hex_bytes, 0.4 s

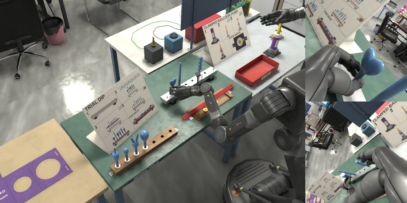R 605 880 1463, -88 19 -43, -34 38 86, 96, tips 15 -12 123, 21 106 124, 4 106 125, -13 107 122, -28 104 102. L 93 1285 1372, -50 44 74, 83 2 55, 9, tips 15 -34 125, 24 -58 126, 6 -58 126, -10 -43 56, -22 -42 51. Base. Camera 1376, -2 71 70, 100 3 0

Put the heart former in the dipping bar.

80080680080080080000080080080080080080080080080080080080080080080070D7415B6802814807D0C8018528048037AC8038027A78037FD80B80D800800800800800800
